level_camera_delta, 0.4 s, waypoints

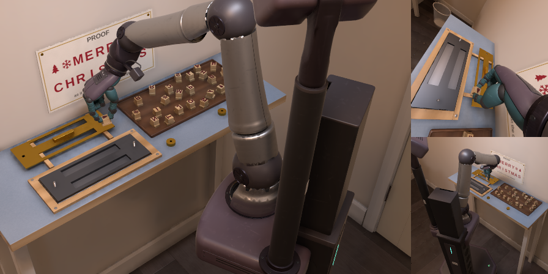R -251 933 1133, 6 100 4, -92 7 -40, 5, tips 15 32 124, 16 60 125, 7 45 63, -10 43 56, -22 42 51. Base. Camera 1013, 1 66 75, 100 -2 0

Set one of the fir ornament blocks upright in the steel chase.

R514501474501405498495t501514496i502486495m500500501r500499500l501500500 B500500500
